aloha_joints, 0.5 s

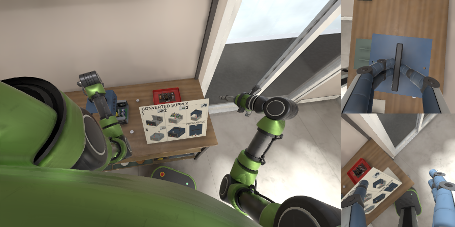R joints 4 5 131 45 -99 112, 523 -161 1239, 42 6 -91, -18 -97 -14, 126, tips 0 -75 146, 12 74 147, -12 74 147. L joints 45 8 107 -4 -75 154, 393 607 1109, -22 28 -94, 89 45 -7, 8, tips 0 11 144, 12 -14 146, -12 -14 146. Torso joints 838. Base. Camera 94 22 1824, 43 15 -89, 33 -94 0
[0.778, 0.136, 1.871, -0.072, -1.305, 2.681, 0.06, 0.000, 0.011, 0.144, 0.012, -0.014, 0.146, -0.012, -0.014, 0.146, 0.068, 0.087, 2.293, 0.784, -1.735, 1.962, 1.00, 0.000, -0.075, 0.146, 0.012, 0.074, 0.147, -0.012, 0.074, 0.147, 0.838, 0.000, 0.000, 0.000]

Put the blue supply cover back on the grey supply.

[0.646, 0.093, 1.873, -0.163, -1.289, 2.817, 0.00, 0.000, -0.008, 0.134, 0.012, 0.002, 0.140, -0.012, 0.003, 0.139, 0.069, 0.086, 2.294, 0.785, -1.735, 1.962, 1.00, 0.000, -0.075, 0.146, 0.012, 0.074, 0.147, -0.012, 0.074, 0.147, 0.838, 0.000, 0.000, 0.000]
